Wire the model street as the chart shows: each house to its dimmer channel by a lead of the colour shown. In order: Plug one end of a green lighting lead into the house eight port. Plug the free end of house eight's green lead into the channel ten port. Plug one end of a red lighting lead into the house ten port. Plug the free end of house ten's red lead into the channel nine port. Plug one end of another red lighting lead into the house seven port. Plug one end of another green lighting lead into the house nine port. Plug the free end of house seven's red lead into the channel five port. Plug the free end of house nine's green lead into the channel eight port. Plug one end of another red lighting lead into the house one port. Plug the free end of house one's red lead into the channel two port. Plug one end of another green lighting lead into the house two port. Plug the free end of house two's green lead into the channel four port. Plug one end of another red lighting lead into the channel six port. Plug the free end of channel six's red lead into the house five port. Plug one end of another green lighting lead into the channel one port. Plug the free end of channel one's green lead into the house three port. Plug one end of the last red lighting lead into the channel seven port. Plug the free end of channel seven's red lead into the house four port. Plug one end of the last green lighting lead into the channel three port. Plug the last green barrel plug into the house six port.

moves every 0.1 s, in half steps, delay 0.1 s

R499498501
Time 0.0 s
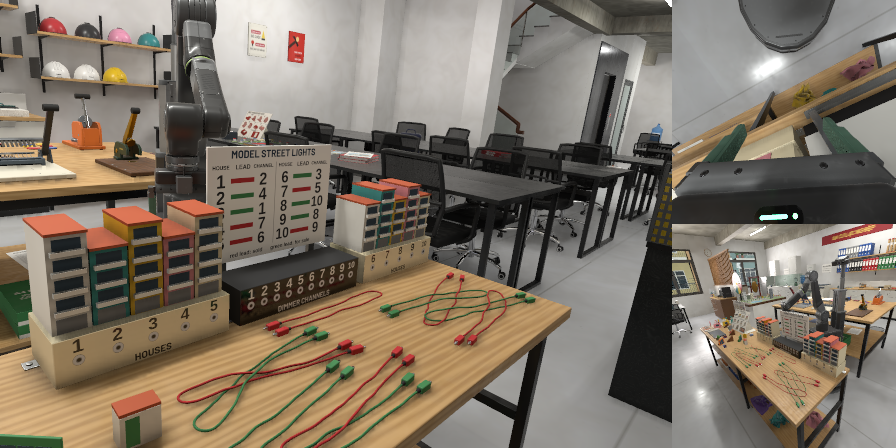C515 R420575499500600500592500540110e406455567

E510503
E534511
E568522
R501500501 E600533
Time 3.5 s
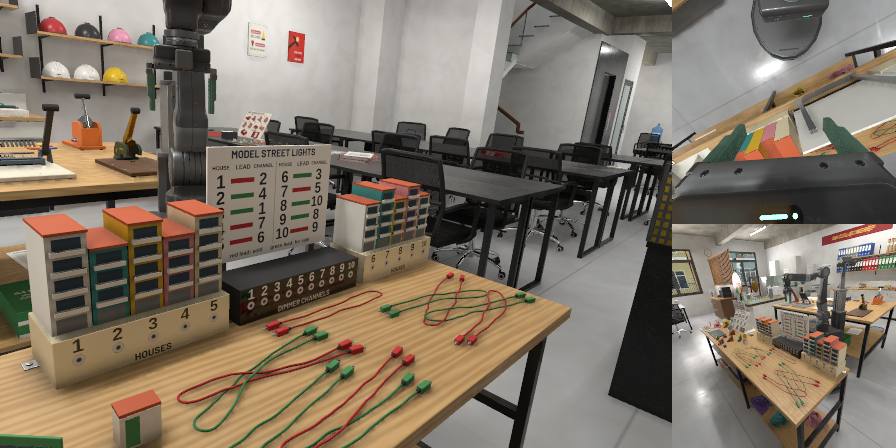C515 R422512510500600500591500542110e398449599

B493545528
B492552533
B491558537
B490563540
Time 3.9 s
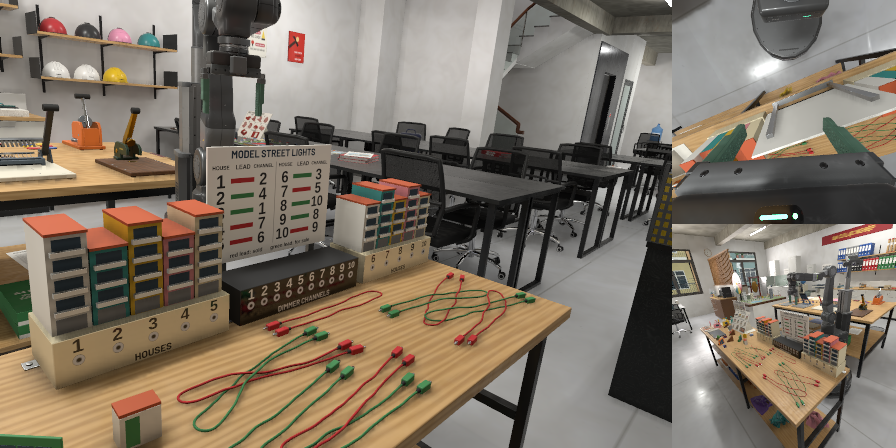C515 R446512523500600500587500549110e412449608

B490567542
B489568543
B489567543
B489565541
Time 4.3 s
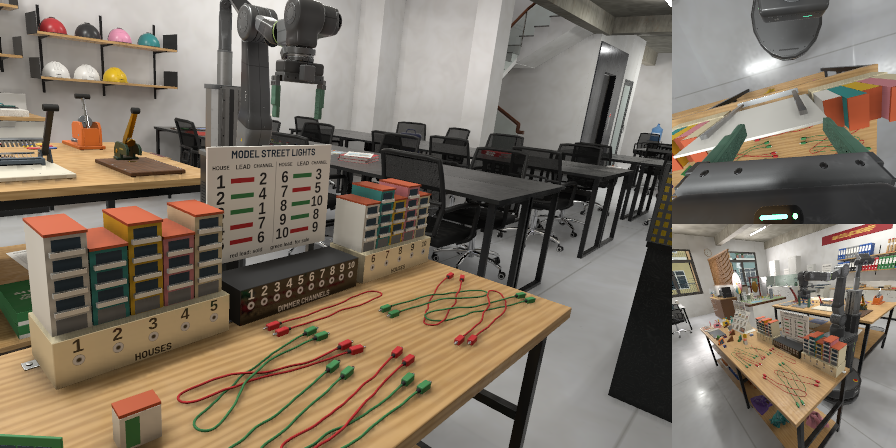C515 R481512547500600500580500559110e436449627

B491562539
B492556535
B493549531
B493541526
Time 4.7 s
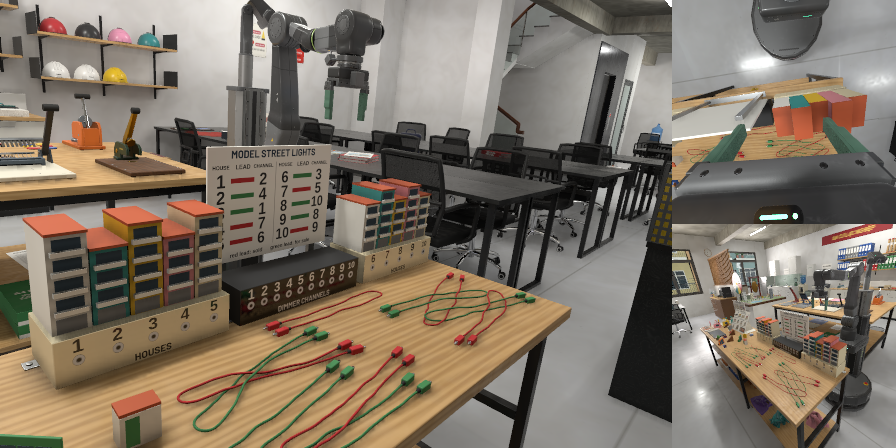C515 R510512573500600500573500568110e457449648

B495532521
B497522514
B499511507
B500504501
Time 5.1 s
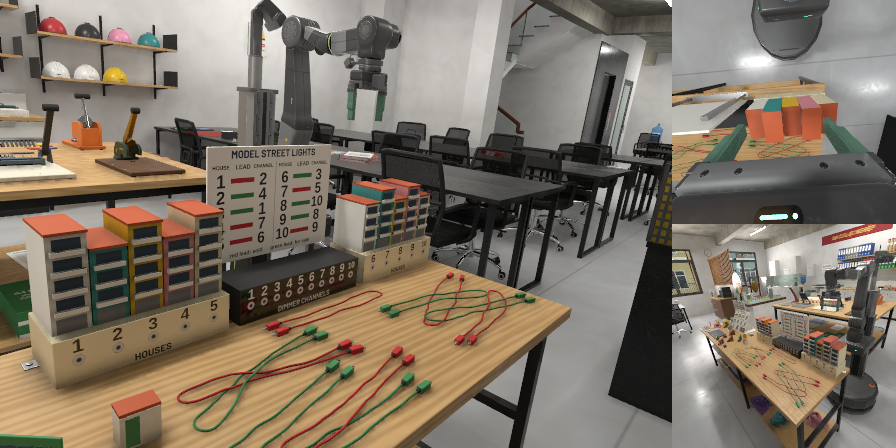C515 R522512587500600500569500572110e467449660

B500504496
B500508492
B500514488
B501519485
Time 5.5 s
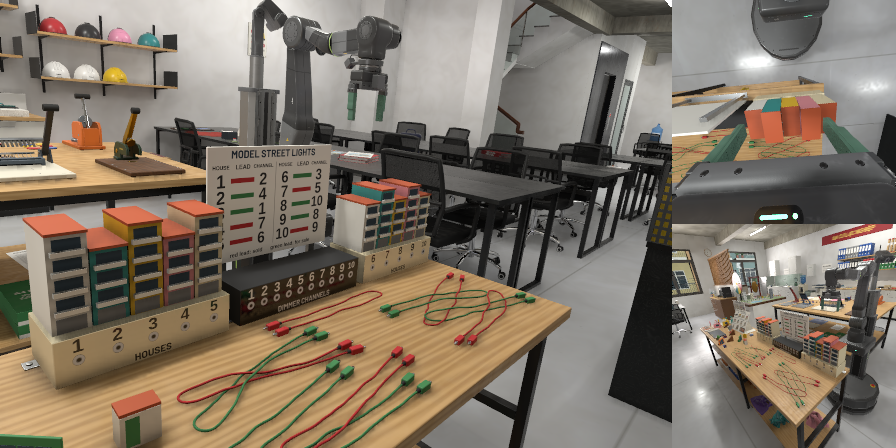C515 R522512587500600500571500571110e469449663

B501523482
B501527478
B500531474
B501536471
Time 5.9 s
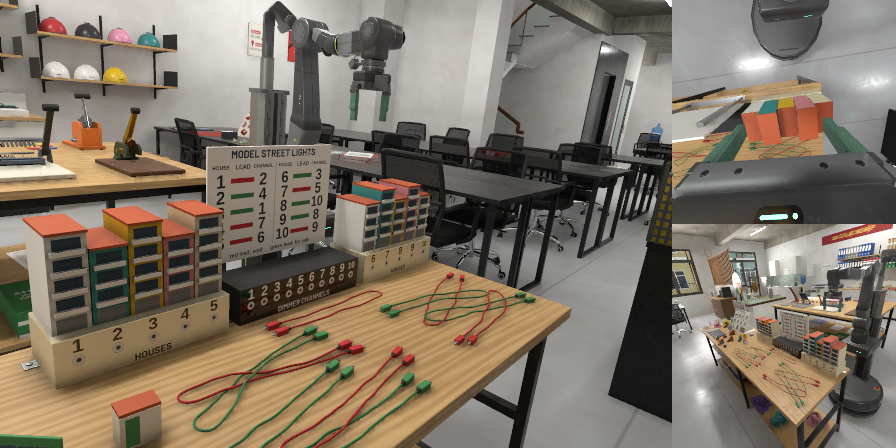C515 R525512591500600500575500566110e476449669

B501540468
B502543464
B502547461
B503550458
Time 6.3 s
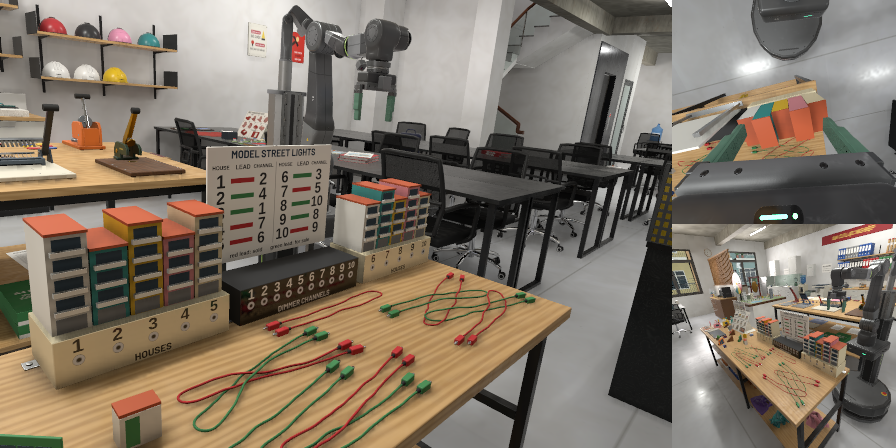C515 R528512595500600500581500559110e486449677

B503554455
B503557452
B503560450
B503563448
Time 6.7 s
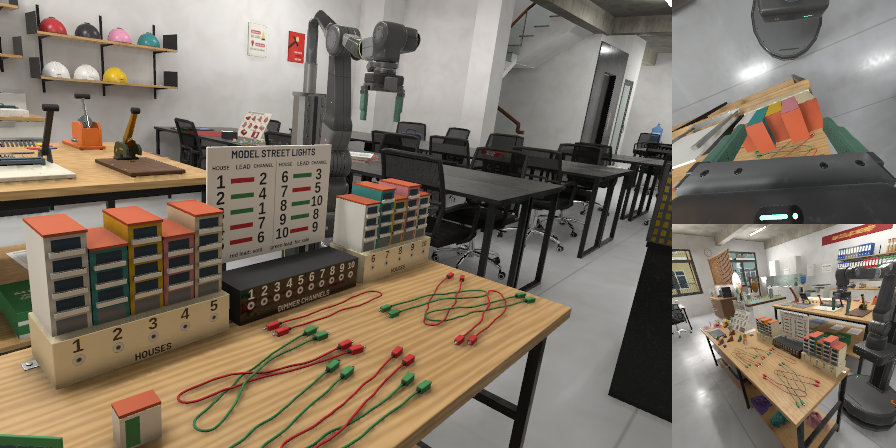C515 R535512601500600500588500547110e503449687

B503565446
B504568444
B505570443
B505571441
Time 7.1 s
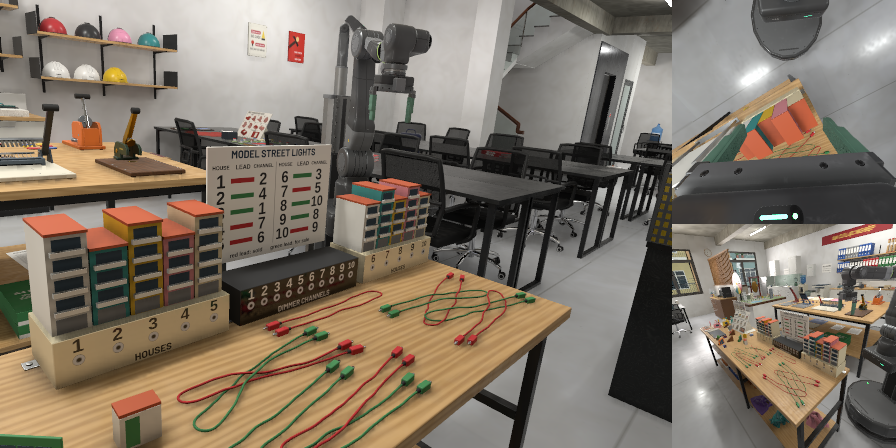C515 R543512608500600500595500533110e525449698

B504573439
B504574438
B505575438
B505576437
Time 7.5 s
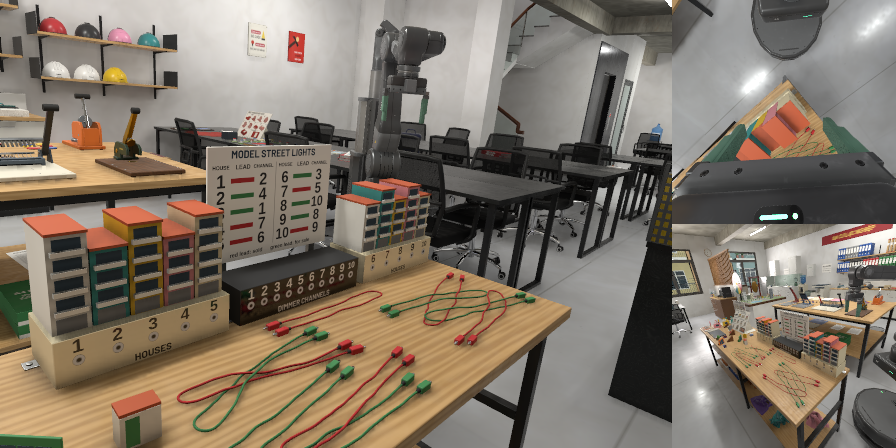C515 R554512613500600500599500515110e552449705

R499500498 B505577436
B505577436
B505577436
B505576437
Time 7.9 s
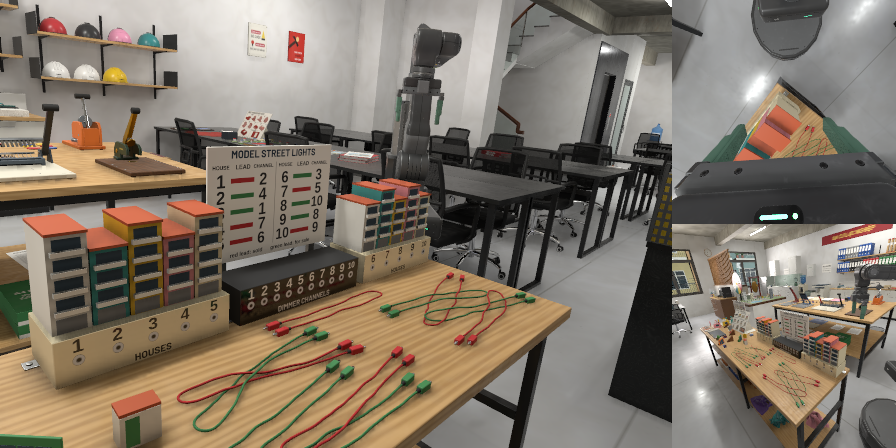C515 R567512617500600500600500494110e588449706

B505576437
B505575438
B505574439
B505572440
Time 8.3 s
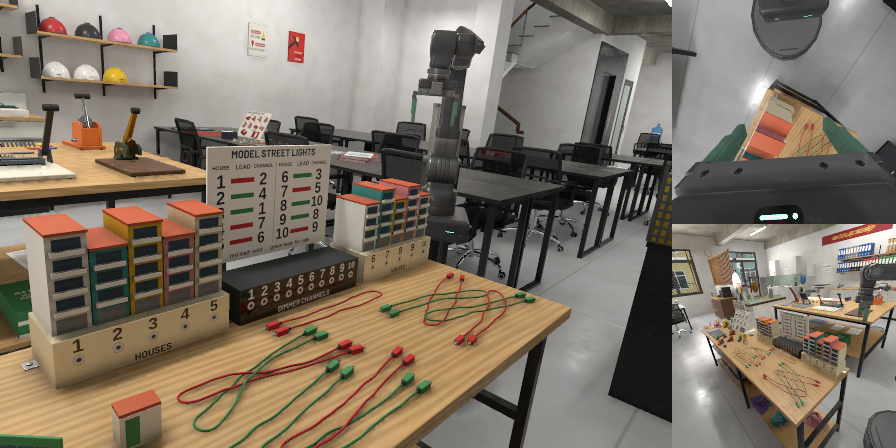C515 R577512617500600500597500477110e610449703

B504571441
B504569442
B504567445
B504564447
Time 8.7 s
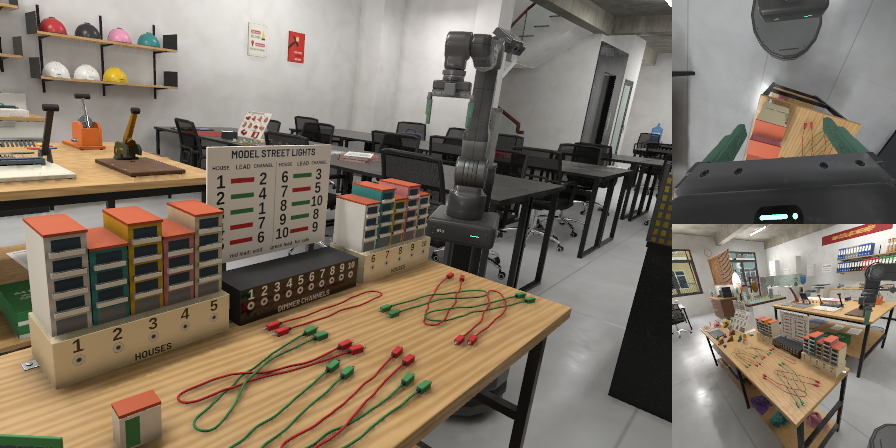C515 R590512616500600500591500459110e641449693

B503562449
B503559451
B503556453
B503552456
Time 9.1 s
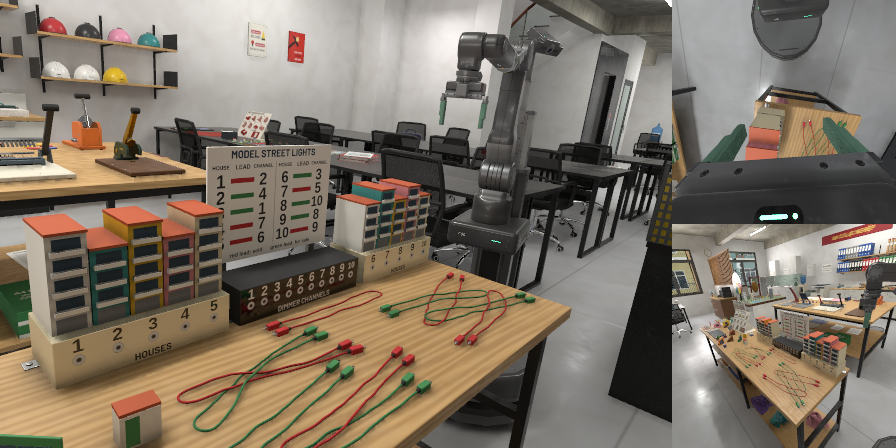C515 R599512613500600500584500446110e661449682

B502549459
B502546463
B501542466
B501538469
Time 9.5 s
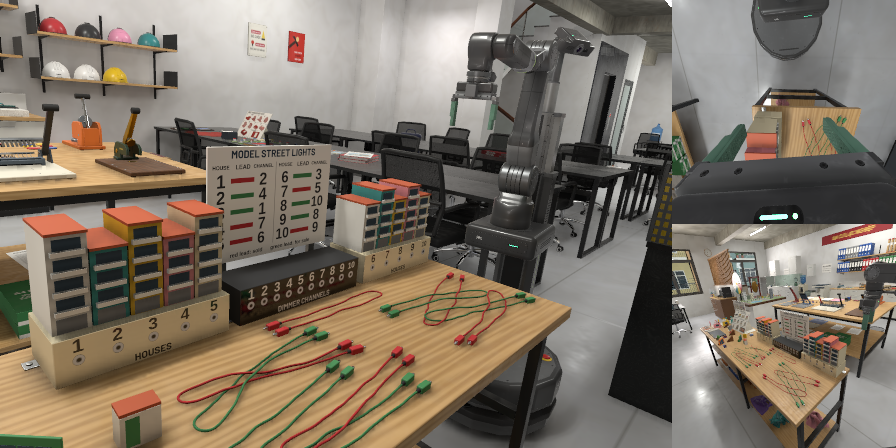C515 R606512610500600500578500437110e675449671

B501534471
B501530475
B501525479
B501521483
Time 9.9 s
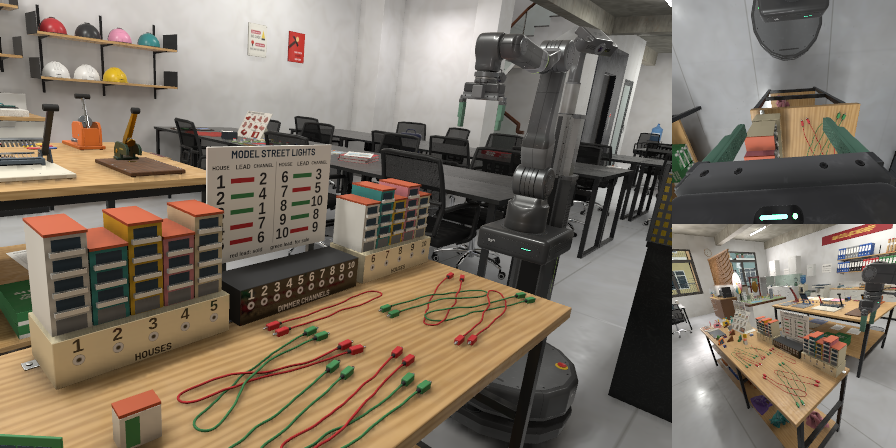C515 R610512608500600500573500431110e684449663

B500516486
B500512490
B500507494
B500503497
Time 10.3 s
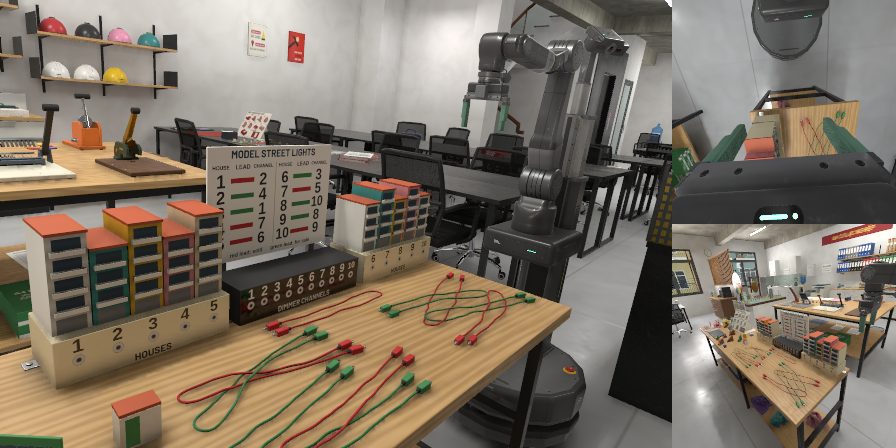C515 R612512607500600500570500429110e687449660

B500503498
B500506495
B500511491
B500516487
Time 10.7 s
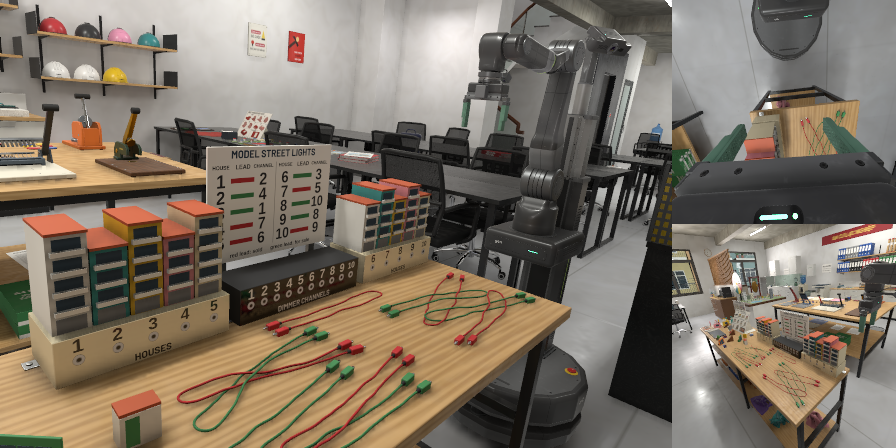C515 R612512607500600500569500428110e689449658

B500521484
B500525480
B501529476
B501533473
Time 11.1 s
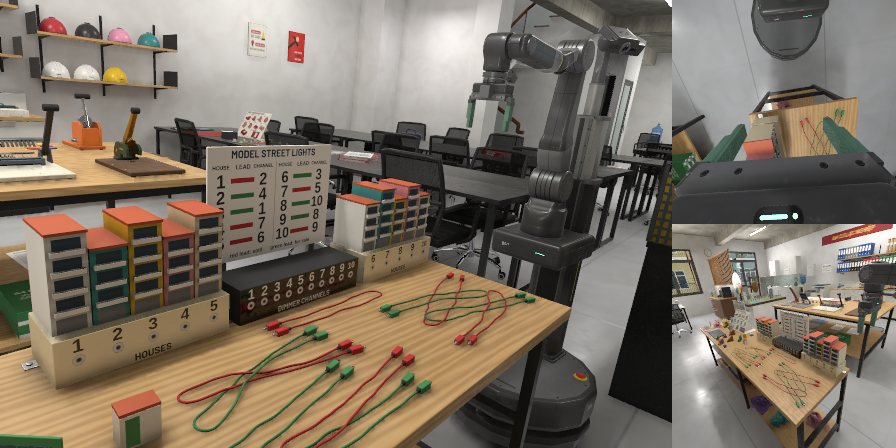C515 R616512605500600500565500424110e695449652

B501538469
B501542466
B501545463
B502549460
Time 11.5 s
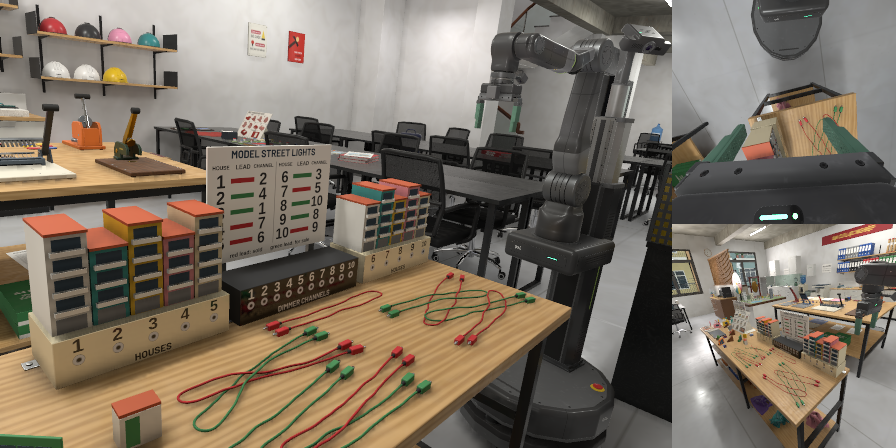C515 R620512601500600500558500419110e702449643

B502553457
B502556455
B502559452
B503561449
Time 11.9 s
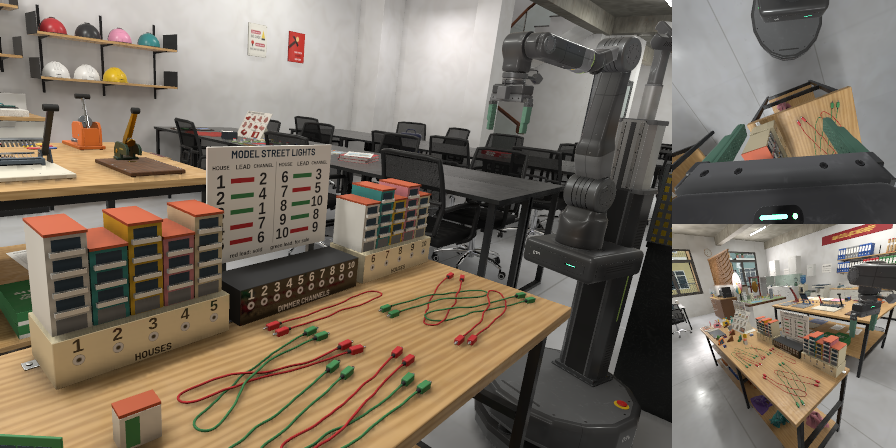C515 R627512595500600500547500412110e713449627

B503564447
B503567446
B503569444
B504571442
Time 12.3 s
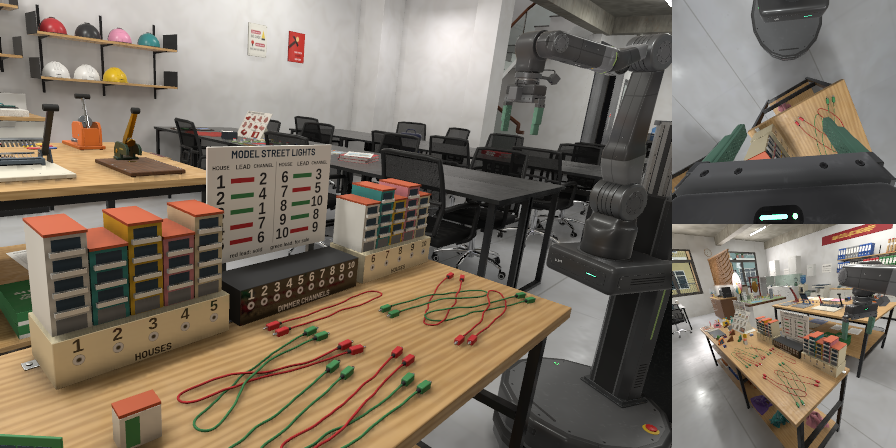C515 R634512585500600500531500405110e725449598

B504573440
B504574439
B504575439
B504576438
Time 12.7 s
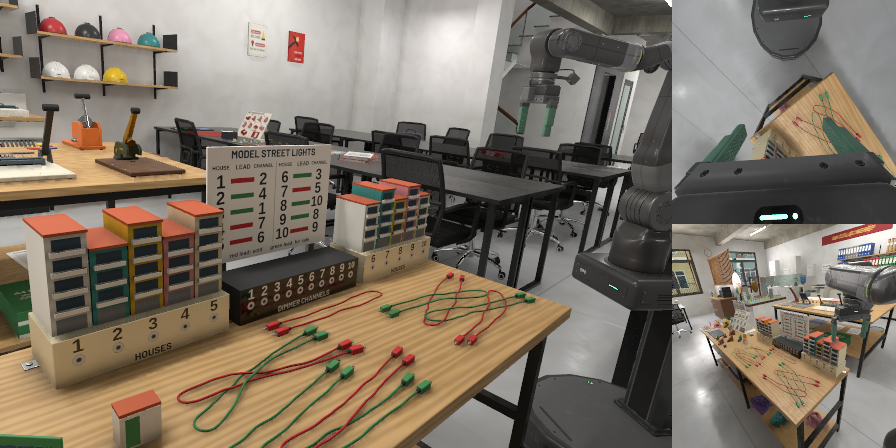C515 R639512576500600500515500401110e730449578

B504577437
B504577437
B504577438
B504576438
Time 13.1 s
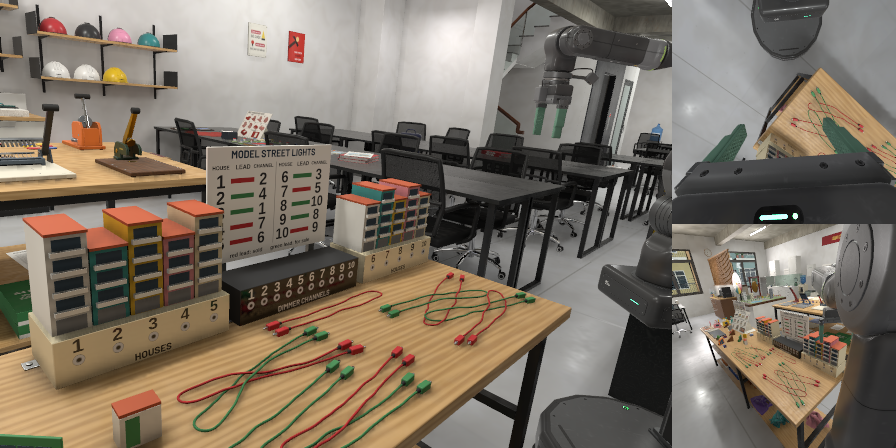C515 R643512564500600500497500400110e733449549

B504576438
B504575438
B504574439
B504573441
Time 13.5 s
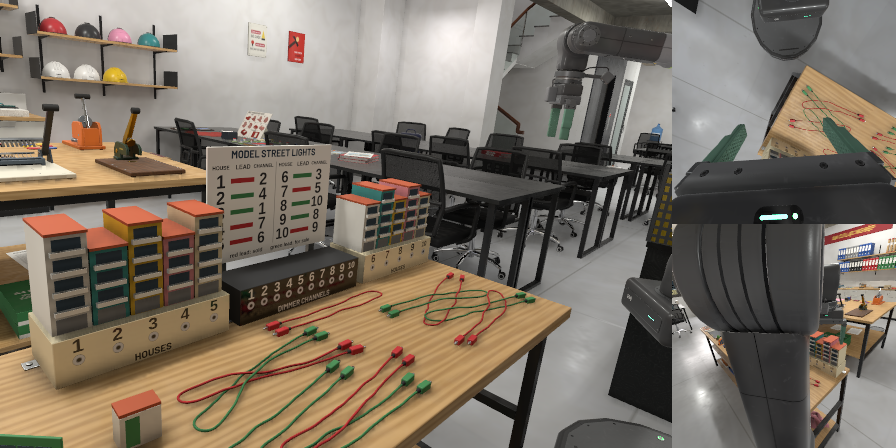C515 R644512550500600500476500403110e729449513

B504571442
B503569443
B503567445
B503565448
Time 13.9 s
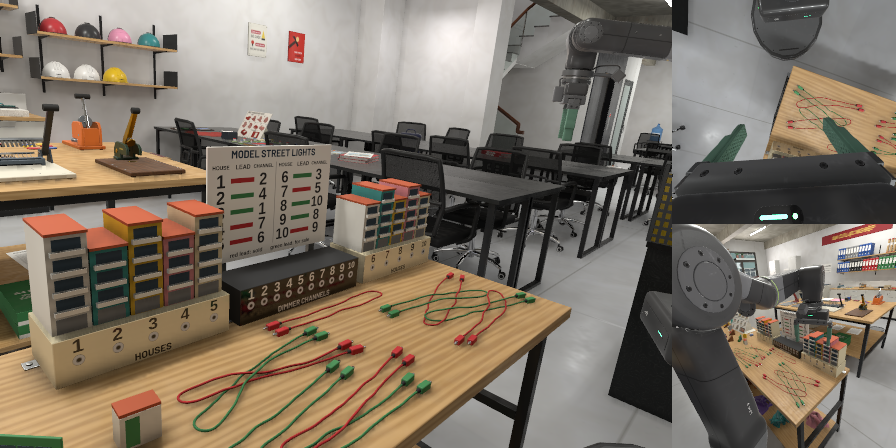C515 R643512538500600500460500408110e720449488

B503562450
B502559452
B502556454
B502552457
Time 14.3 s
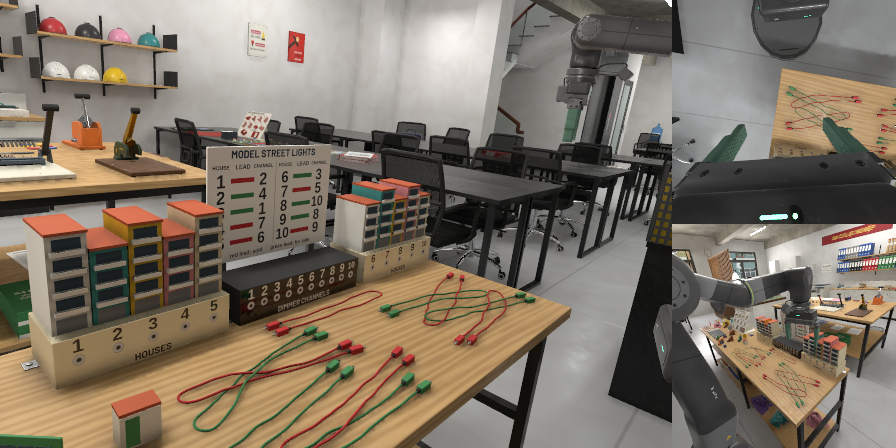C515 R641512530500600500449500414110e712449472

B502549460
B501545463
B501542465
B501538469
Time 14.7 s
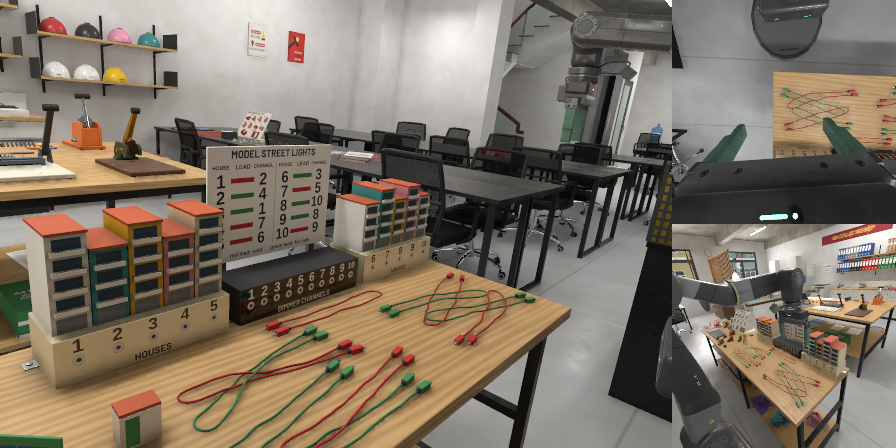C515 R638512522500600500439500421110e702449457

B501534473
B501529476
B500524479
B500520483
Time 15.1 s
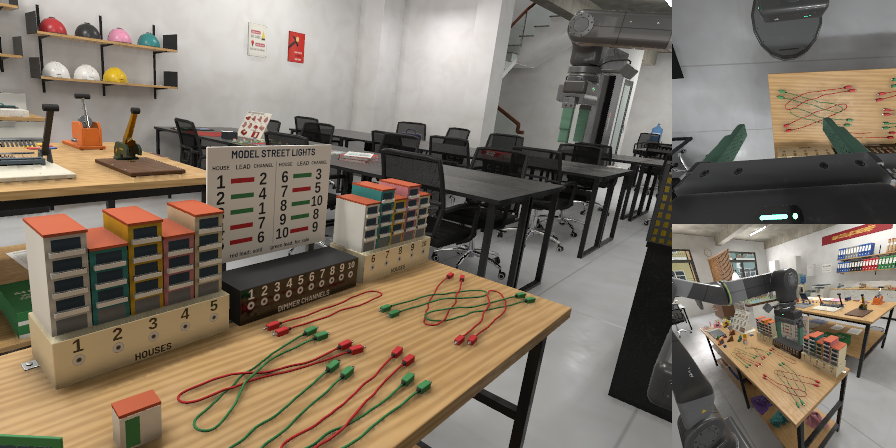C515 R636512518500600500433500426110e694449446

B500516488
B500512491
B500507495
B500503498
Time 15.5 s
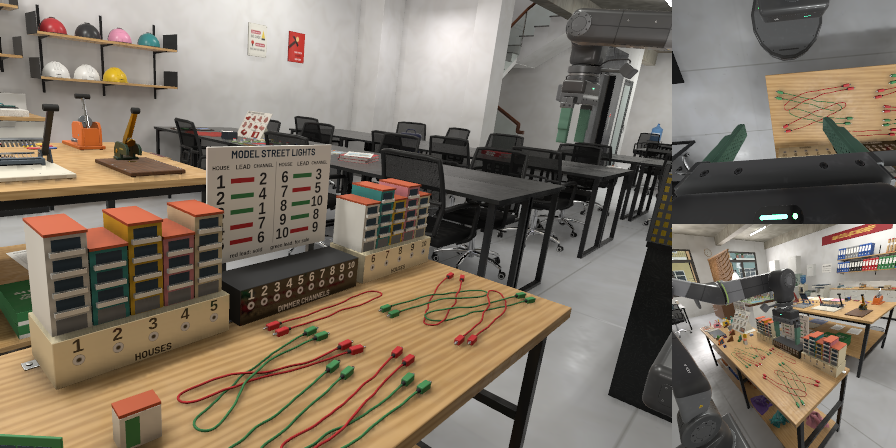C515 R634512516500600500430500428110e689449442

B501506500
B501515500
B502526500
B503536500
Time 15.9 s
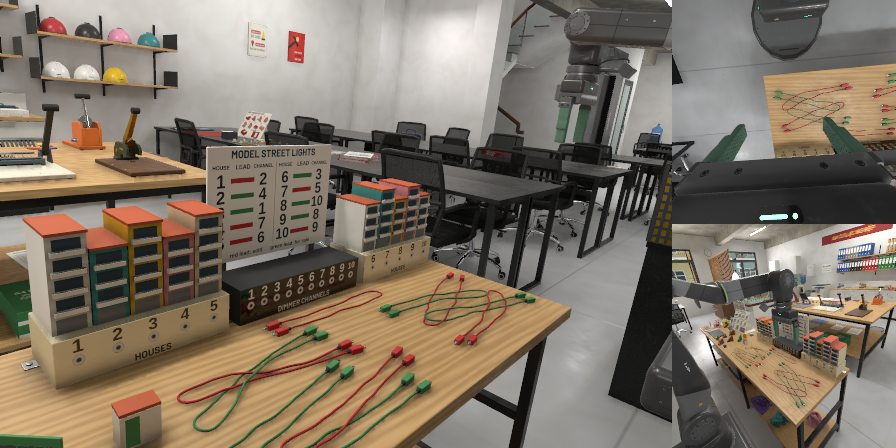C515 R631512512500600500430500428110e685449437

B504544500
B504551499
B505557499
B505563500
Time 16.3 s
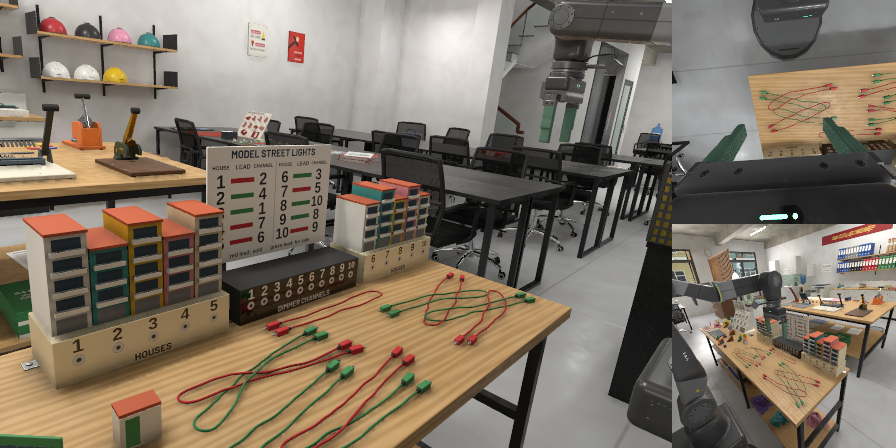C515 R617512500500600500430500428110e674449428

B506567500
B506569500
B506570500
B506569500
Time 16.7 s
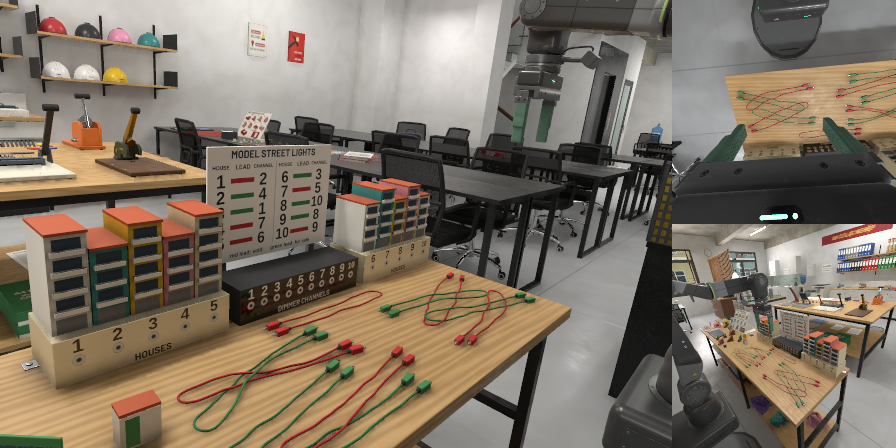C515 R595512481500600500430500428110e652449409

B506568499
B505564499
B505560500
B504554500
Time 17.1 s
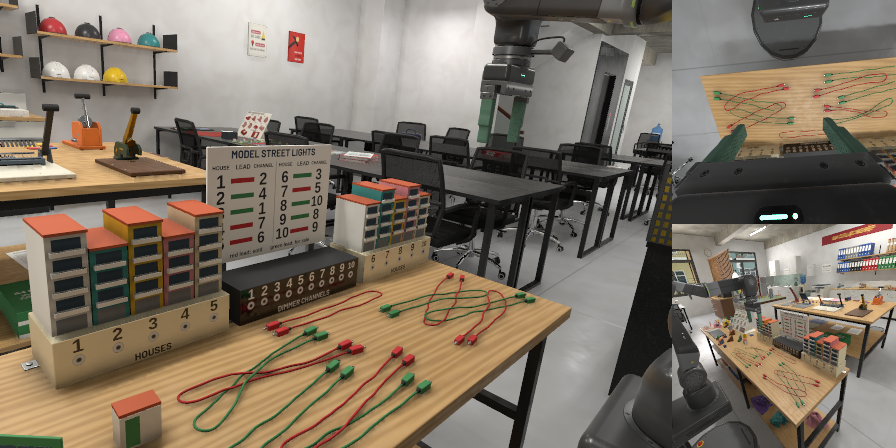C515 R571512461500600500430500428110e626449386

B504547500
B503538500
B503529500
B502520500
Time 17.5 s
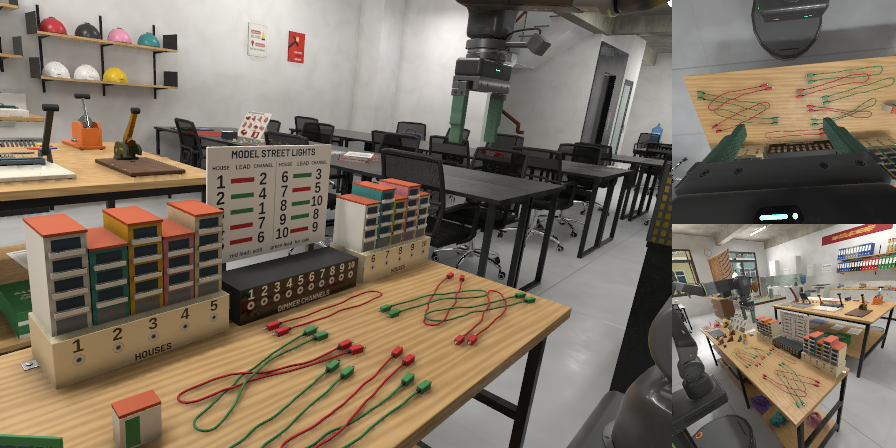C515 R559512450500600500430500428110e615449377

B501511500
hold
hold
hold
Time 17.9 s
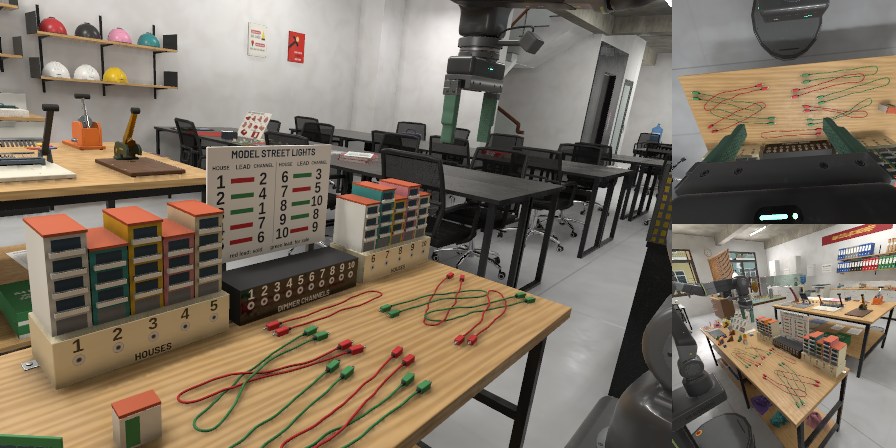C515 R556512448500600500430500428110e610449373

hold
hold
E492501
E469502
E437504
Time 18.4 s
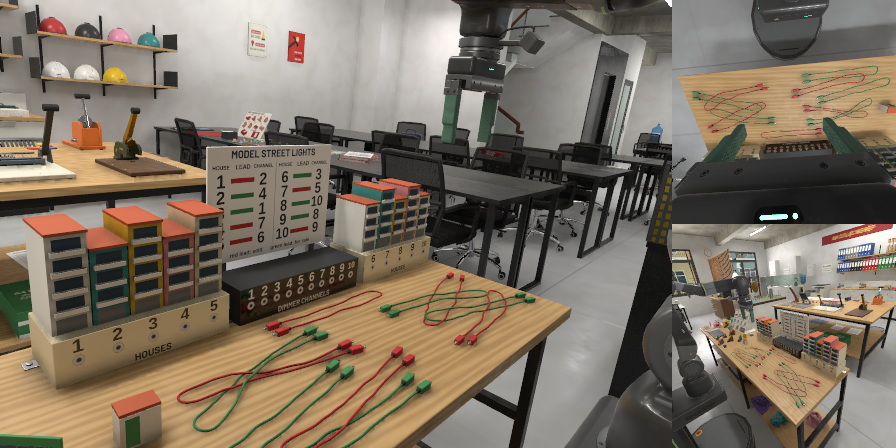C515 R556512448500600500430500428110e611449373

E403507
E376509
E361510
E358509
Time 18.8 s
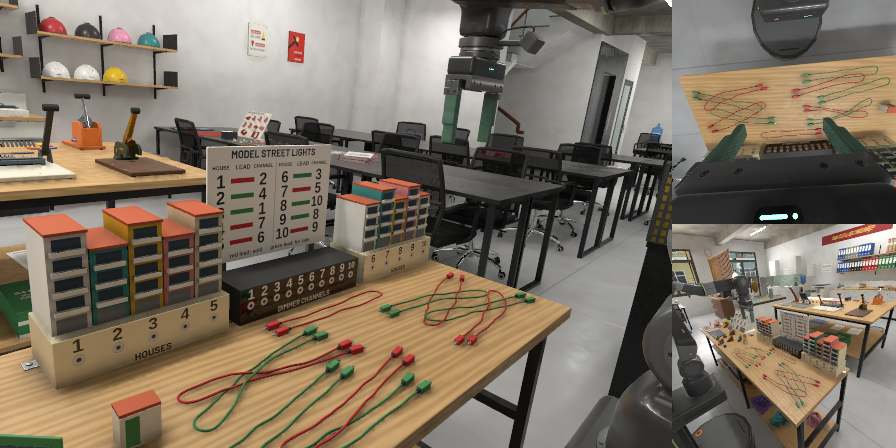C515 R556512448500600500430500428110e611449373

E369509
E392507
E426505
hold
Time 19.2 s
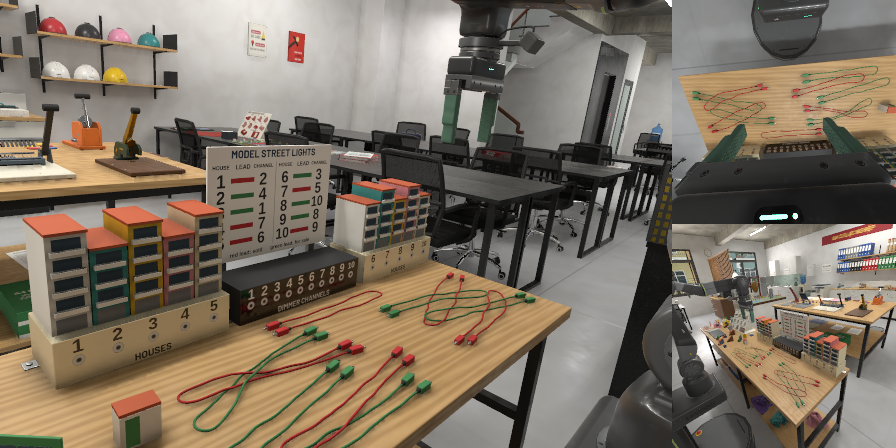C515 R556512448500600500430500428110e611449373

hold
hold
hold
hold
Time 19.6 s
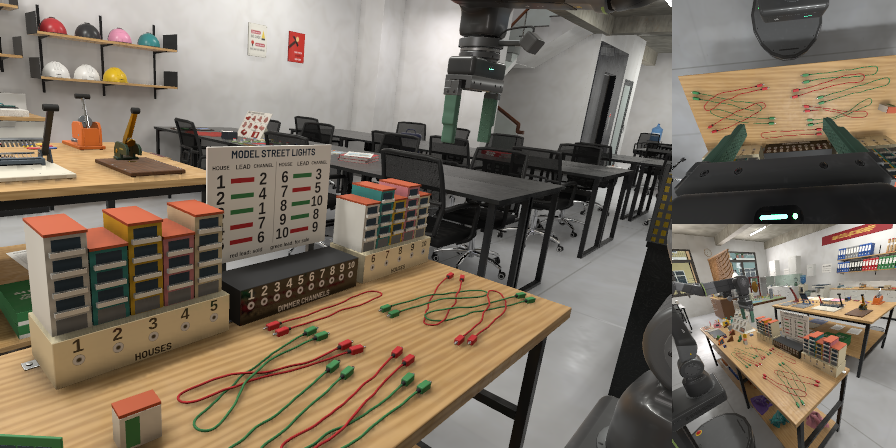C515 R556512448500600500430500428110e611449373

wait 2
R500504500
R500516500e500516500
R502532499e500534500
R502546499e500544500
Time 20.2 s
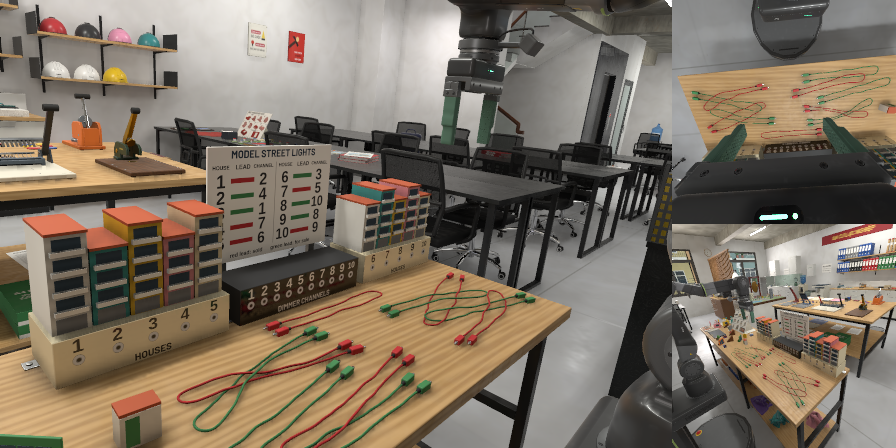C515 R556515448500600500430500428110e610453373

R502550499e500544500
R500550500e500544500
R500544500e500544500
R500540500e500542500
